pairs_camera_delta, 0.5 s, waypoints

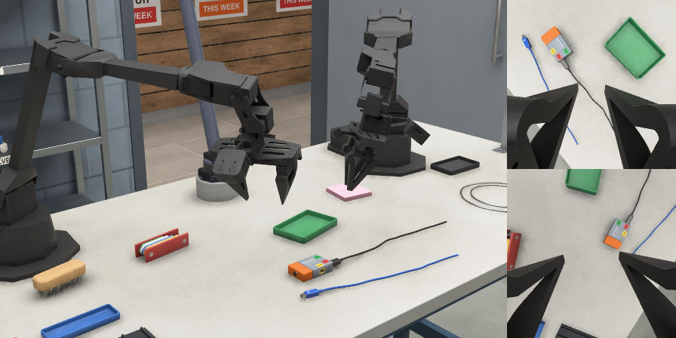R 17 48 1185, 15 83 53, 91 9 -40, 66. L 184 25 1287, -21 94 26, 1 -26 97, 32. Camera 594, -2 -94 -33

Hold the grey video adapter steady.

R: position x=+40 y=+71 z=+3 rotation rx=+8.7 ry=+26.5 rz=+7.4 | L: position x=-10 y=+68 z=-26 rotation rx=-0.3 ry=-31.8 rz=-1.2
